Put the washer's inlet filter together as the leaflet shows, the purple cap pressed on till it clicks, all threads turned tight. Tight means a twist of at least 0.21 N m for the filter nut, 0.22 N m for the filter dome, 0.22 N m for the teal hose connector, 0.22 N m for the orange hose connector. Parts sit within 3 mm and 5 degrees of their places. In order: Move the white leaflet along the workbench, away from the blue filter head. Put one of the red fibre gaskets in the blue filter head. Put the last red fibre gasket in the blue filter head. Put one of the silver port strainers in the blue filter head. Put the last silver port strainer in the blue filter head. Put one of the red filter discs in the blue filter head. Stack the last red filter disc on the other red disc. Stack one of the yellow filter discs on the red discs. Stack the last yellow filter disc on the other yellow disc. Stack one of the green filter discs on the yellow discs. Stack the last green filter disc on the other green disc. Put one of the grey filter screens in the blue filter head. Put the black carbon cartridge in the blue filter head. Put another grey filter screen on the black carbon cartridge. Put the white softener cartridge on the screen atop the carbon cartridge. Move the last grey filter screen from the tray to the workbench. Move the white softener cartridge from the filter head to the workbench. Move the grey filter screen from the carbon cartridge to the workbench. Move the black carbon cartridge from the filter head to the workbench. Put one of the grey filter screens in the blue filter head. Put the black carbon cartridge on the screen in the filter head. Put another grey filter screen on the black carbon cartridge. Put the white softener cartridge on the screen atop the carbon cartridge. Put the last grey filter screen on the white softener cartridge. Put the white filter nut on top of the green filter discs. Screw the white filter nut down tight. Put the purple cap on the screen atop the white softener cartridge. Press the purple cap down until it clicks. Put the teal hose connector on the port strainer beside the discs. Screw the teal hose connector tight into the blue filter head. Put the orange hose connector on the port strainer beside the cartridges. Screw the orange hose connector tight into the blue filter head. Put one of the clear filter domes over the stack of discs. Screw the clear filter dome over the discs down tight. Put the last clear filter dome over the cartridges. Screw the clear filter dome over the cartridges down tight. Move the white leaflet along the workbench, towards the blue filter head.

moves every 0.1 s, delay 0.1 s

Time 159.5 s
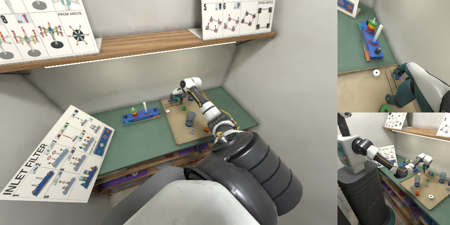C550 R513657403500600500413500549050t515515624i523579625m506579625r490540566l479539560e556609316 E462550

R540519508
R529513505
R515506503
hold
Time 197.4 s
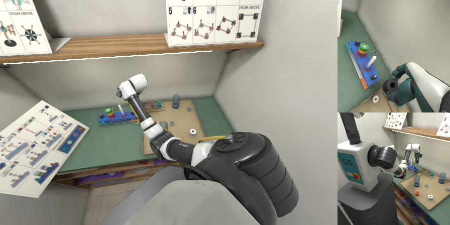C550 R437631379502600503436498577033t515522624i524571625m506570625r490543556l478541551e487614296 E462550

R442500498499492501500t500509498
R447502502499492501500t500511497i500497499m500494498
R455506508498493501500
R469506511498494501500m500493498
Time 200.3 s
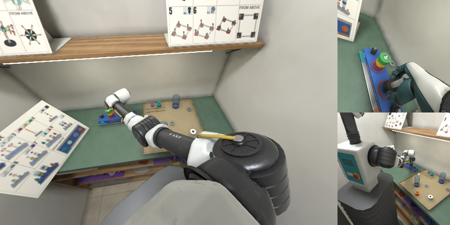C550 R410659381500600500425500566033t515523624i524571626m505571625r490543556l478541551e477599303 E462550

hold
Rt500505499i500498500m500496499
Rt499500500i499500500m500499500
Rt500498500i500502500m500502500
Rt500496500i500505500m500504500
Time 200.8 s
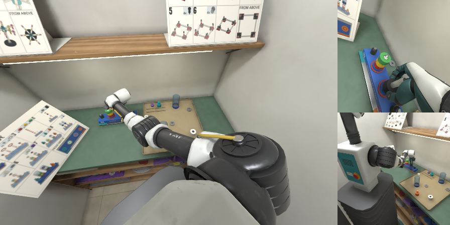C550 R410659381500600500425500566035t515522624i524572626m505572625r490543556l478541551e477599303 E462550

Rt500493500i500508500m500508500r500499502l500499501
Rr500499504l500499504
Ri500503500m501503500l500499503
Rr500499506l501499505
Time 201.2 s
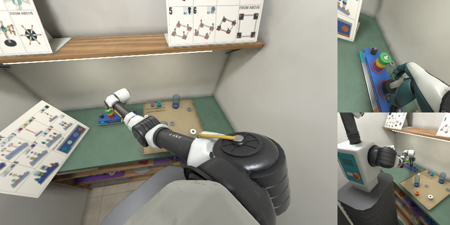C550 R410659381500600500425500566049t514515624i524579626m506579626r490542560l478540554e477599303 E462550

R500489499l501499504
R500472499r500499505l501499504
R502456498r500500502
R507449497r500500502
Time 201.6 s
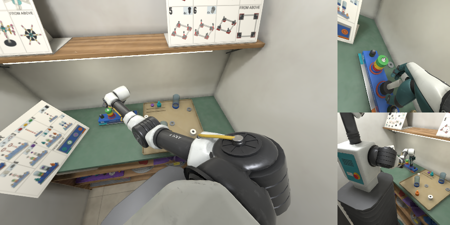C550 R410652381500600500425500566049t515515624i524579626m506579625r490540565l479539559e477600303 E462550

R520455496
R537467494500499500500
R552481492
R560488492
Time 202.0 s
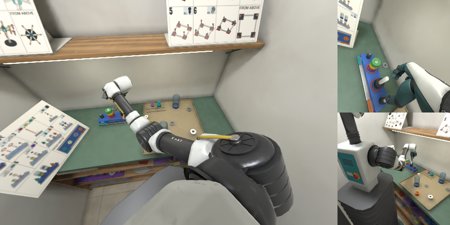C550 R423637379500600501425499566049t515515624i524579626m506579625r490541566l479539559e483608300 E462550

R562492493
R563495495
R562497497499499499500
R562499499
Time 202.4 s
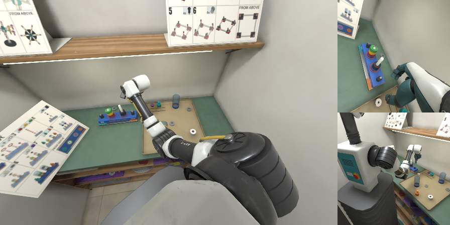C550 R447634378500600501425499566049t515515624i524579626m506579625r490541566l479539559e500619300 E462550

R562500501
R562502503500499500500
R563502505
R562503508
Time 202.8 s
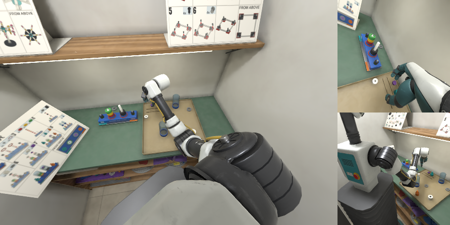C550 R471636380500600501424499565049t515515624i524579626m506579625r490541566l479539559e526624304 E462550

R560504510
R559506512
R558508514
R558510517500499500500
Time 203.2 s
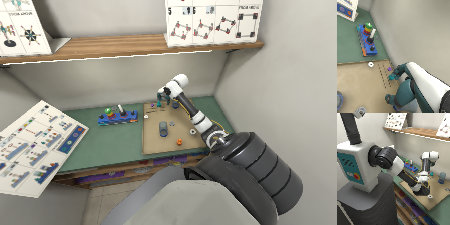C550 R494638385500600501424500565049t515515624i524579626m506579625r490541566l479539559e556615308 E462550

R556511519
R556513521
R554516522
R552520522500500500500
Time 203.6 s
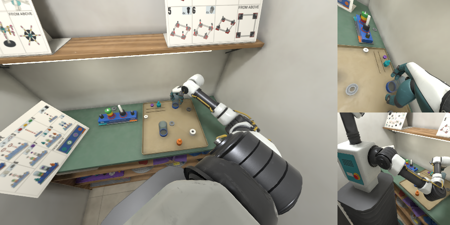C550 R513643392500600500423500564049t515515624i524579626m506579625r490541566l479539559e572604310 E462550

R549525522500499500500
R546532522
R537536519
R524538512
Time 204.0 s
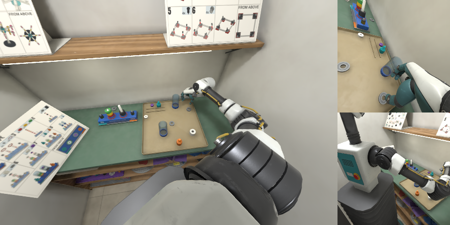C550 R532654402500600500423500563049t515515624i524579626m506579625r490541566l479539559e577598311 E462550

R513531506
R505517501
hold
hold
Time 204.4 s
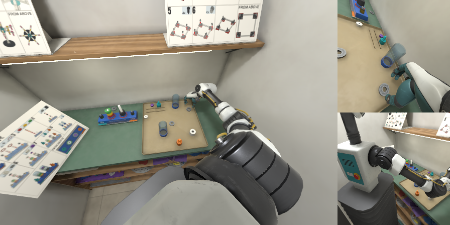C550 R537665404499600500422500563049t515515624i524579626m506579625r490541566l479539559e570602312 E462550

R499498499
hold
hold
hold
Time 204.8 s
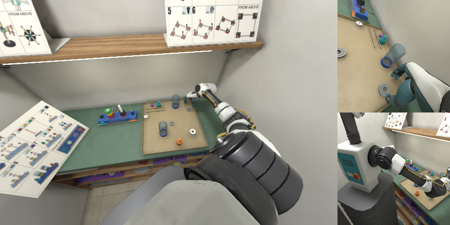C550 R537665405500600500422500563049t515515624i524579626m506579625r490541566l479539559e570603313 E462550

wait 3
R501509499
R502520499
R501525499
R499522499
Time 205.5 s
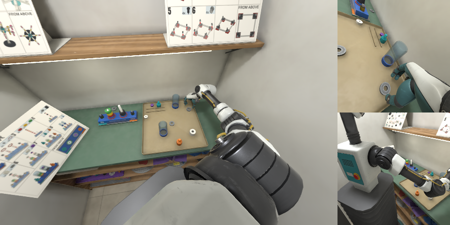C550 R538670405500600500423500563049t515515624i524579626m506579625r490541566l479539559e566605313 E462550

R499517499
R499512499
R500506499
hold
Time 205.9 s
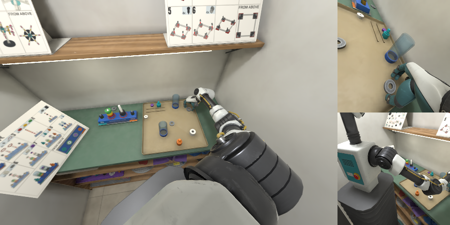C550 R538678405500600500423500563049t515515624i524579626m506579625r490541566l479539559e561607314 E462550

R500500498
hold
Rt501500500i500500499
Rm500501500
hold
Rt500505500i500495500m500495500
hold
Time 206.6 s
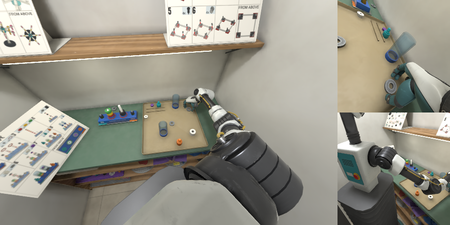C550 R538678405500600500422500563049t515515624i524579625m506579625r490541566l479539559e561607315 E462550

hold
Rt500505500i500496500m500495500
Ri500496500m500495500
Rt500499500i500496500
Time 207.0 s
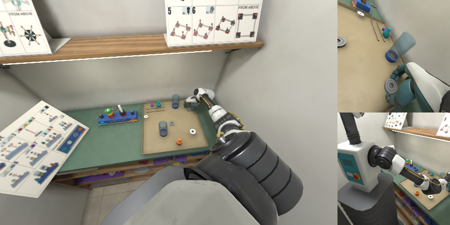C550 R538678405500600500422500563041t515517624i524573625m506573625r490541566l479539559e561607315 E462550

Rt501505499i500499500r500500499
Rt501506499r500500497l500501498
R500497498l500500497
R500492498t500505500i499499500m500499500r500500497
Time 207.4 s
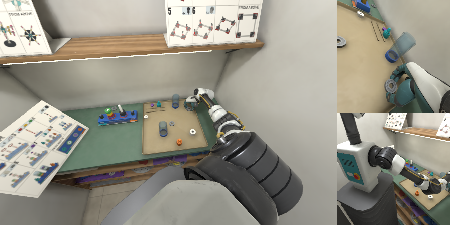C550 R538678405500600500422500563036t515520624i524571625m506570625r490541564l479539557e561607314 E462550

R499483499i499498500r500500497l500501498
R498475499r500501498
R495466496i500497500m500497499
R490457493
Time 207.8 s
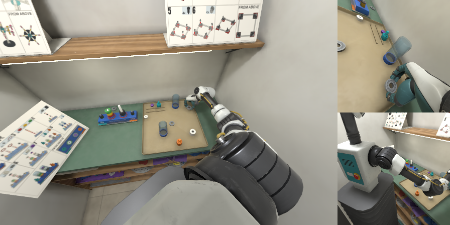C550 R538670404500600500423500563035t515520624i523571625m506570625r490541561l478540555e567605313 E462550

R481452489
R472452484
R463456480
R457462478
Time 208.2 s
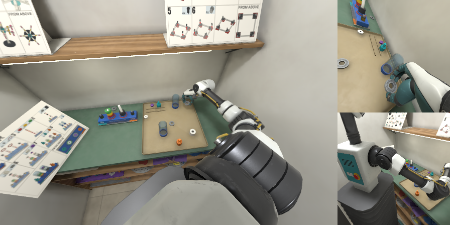C550 R528652399500600501423500563035t515520624i524570626m506570625r490541561l478540555e577599311 E462550

R453468478
R450473478
R447477479
R445481479
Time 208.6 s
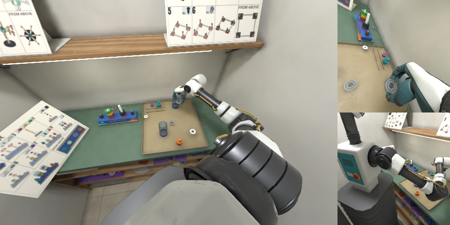C550 R509641391500600500423500563035t515520624i524570626m506570625r490541561l478540555e572604310 E462550

R444484480
R443486482
R441488484
R441490486
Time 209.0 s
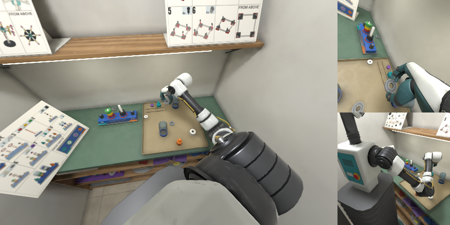C550 R490637384500600500423499563035t515520624i524570626m506569625r490541561l478540555e555615309 E462550

R440492487
R441493489
R441495492
R441496494
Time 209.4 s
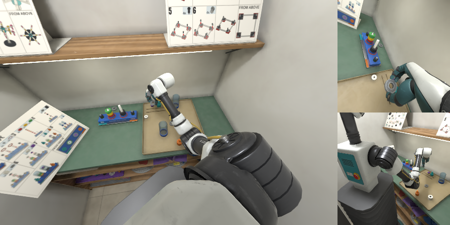C550 R467634380500600500423500563035t515520624i524570626m506569625r490541561l478540555e525623305 E462550

R440498496
R440498498
R440500500
R440501501
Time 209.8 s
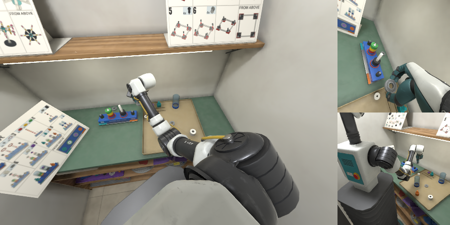C550 R444634379500600500423500563035t515520624i524570626m506569625r490541561l478540555e500619301 E462550

R441503503
R442504505
R446506505
R454508505
